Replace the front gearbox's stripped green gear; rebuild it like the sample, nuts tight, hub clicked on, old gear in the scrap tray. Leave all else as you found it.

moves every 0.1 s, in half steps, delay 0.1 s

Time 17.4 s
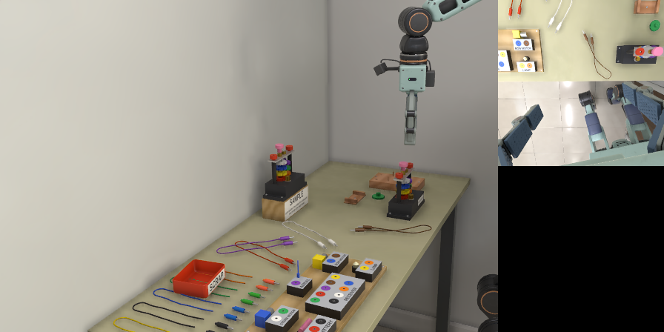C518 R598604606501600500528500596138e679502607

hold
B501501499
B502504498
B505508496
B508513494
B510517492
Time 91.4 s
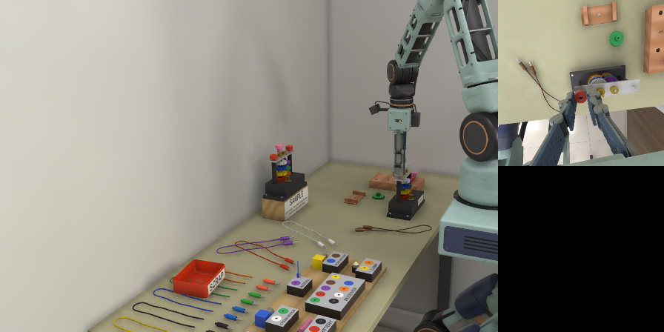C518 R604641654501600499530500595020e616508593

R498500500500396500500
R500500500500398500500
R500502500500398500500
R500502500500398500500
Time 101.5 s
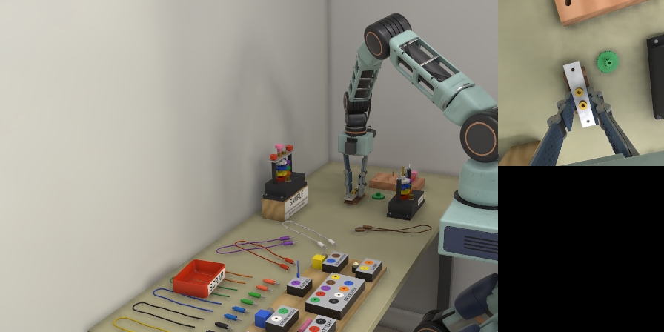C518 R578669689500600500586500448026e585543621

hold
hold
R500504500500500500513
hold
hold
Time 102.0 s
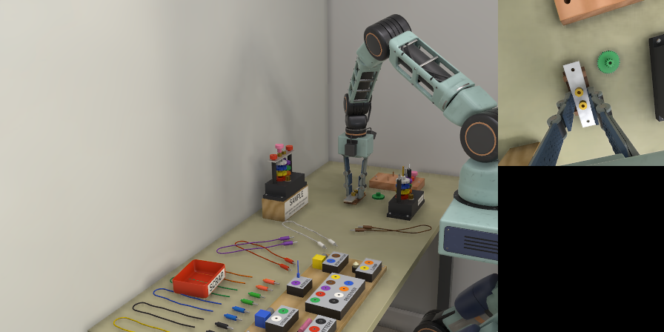C518 R578670689500600500586500448026e585543621

hold
hold
hold
R500490500
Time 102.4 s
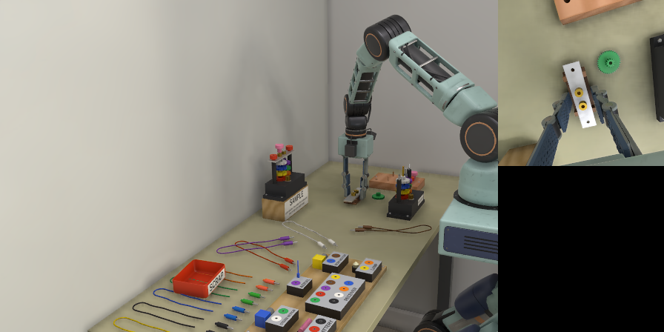C518 R578670689500600500586500448039e585544621

R500476500
R502454498500500500507
R505432497
R510416491
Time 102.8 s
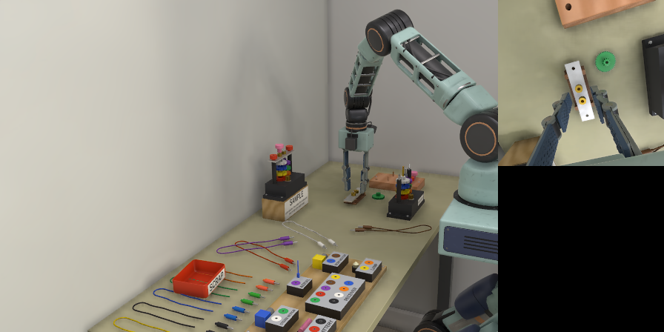C518 R579663688500600500585500448042e586540619

R517408485
R524408478
R533412471
R540418464
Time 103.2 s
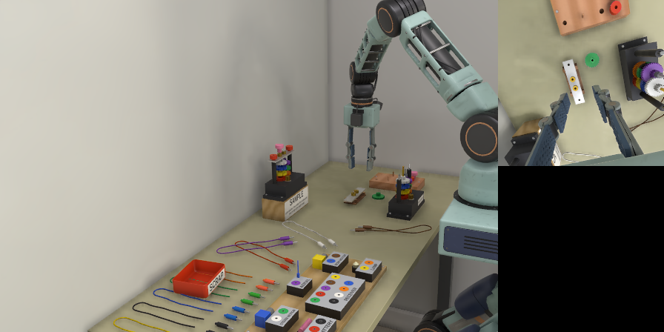C518 R583643685500600500586500448046e590529611

R547428459
R555440452
R564452446
R564476446
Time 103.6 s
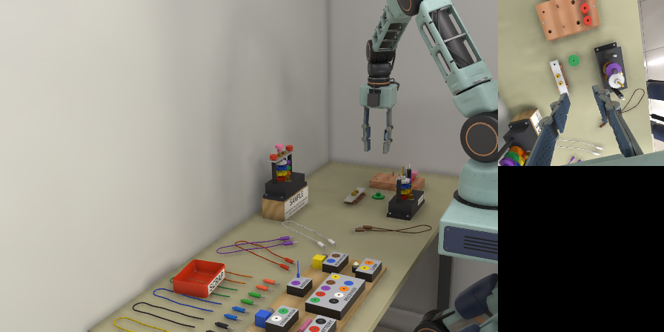C518 R594628675500600501586501448046e598516599

R557506451
R550536458e510490488
R540562466
R526574478
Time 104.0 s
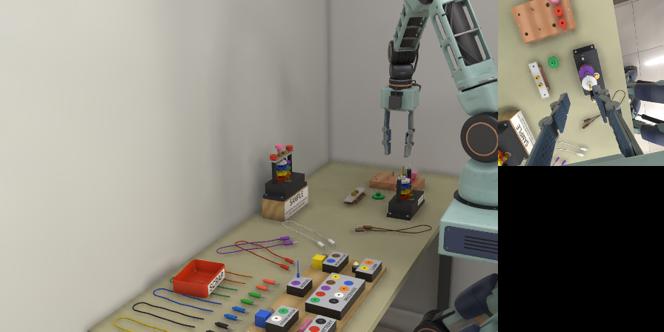C518 R606631665499600500586501448046e605510592

R516576488
R505562495
R502546498
R500528500
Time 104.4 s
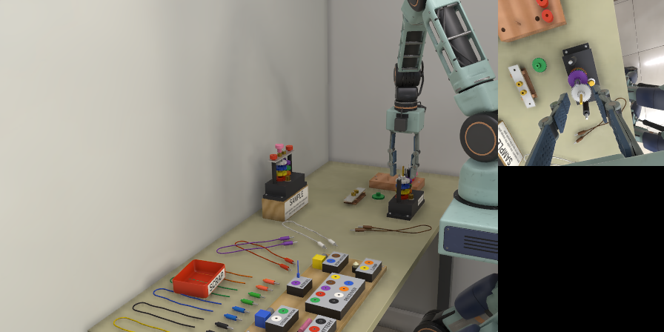C518 R609646662500600500586500448046e603514599

hold
hold
R500498500500500500480
R500500500
